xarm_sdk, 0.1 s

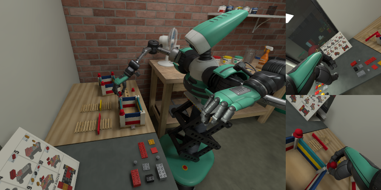R 583 -127 905, 7 2 -100, 96 25 8, 14, tips 15 32 124, 24 60 125, 6 62 125, -10 43 56, -22 41 51. L 335 435 1110, 26 1 -97, -97 1 -26, 17, tips 15 -31 124, 24 -62 126, 6 -63 126, -10 -40 66, -21 -39 60. Base. Camera 619 693 1385, -21 -83 -52, -97 22 3
right.set_servo_cartesian([582.6, -127.1, 904.5, 175.6, -0.3, 104.8])
right.set_gripper_position(121)
right.move_thumb(15.3, 32.0, 123.7)
right.move_index(24.1, 59.5, 125.4)
right.move_middle(6.4, 61.9, 124.7)
right.move_ring(-9.9, 43.2, 55.9)
right.move_little(-21.7, 41.5, 51.1)
left.set_servo_cartesian([334.8, 435.2, 1109.5, -165.2, 0.6, -90.3])
left.set_gripper_position(147)
left.move_thumb(14.8, -31.0, 124.1)
left.move_index(23.5, -62.4, 125.8)
left.move_middle(6.2, -62.9, 125.9)
left.move_ring(-10.1, -40.4, 66.3)
left.move_little(-21.0, -39.4, 59.7)
base.move(0.0, 0.0, 0.0)

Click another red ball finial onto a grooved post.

right.set_servo_cartesian([580.7, -126.8, 902.1, 175.9, 0.4, 104.6])
right.set_gripper_position(0)
right.move_thumb(17.3, 49.4, 117.6)
right.move_index(22.0, 49.2, 121.8)
right.move_middle(5.8, 53.0, 121.1)
right.move_ring(-10.0, 42.6, 56.0)
right.move_little(-21.1, 41.0, 51.5)
left.set_servo_cartesian([334.8, 435.3, 1109.5, -165.2, 0.6, -90.3])
left.set_gripper_position(150)
left.move_thumb(14.8, -30.7, 124.2)
left.move_index(23.5, -62.5, 125.8)
left.move_little(-20.8, -39.4, 59.8)
base.move(0.0, -0.1, 0.0)
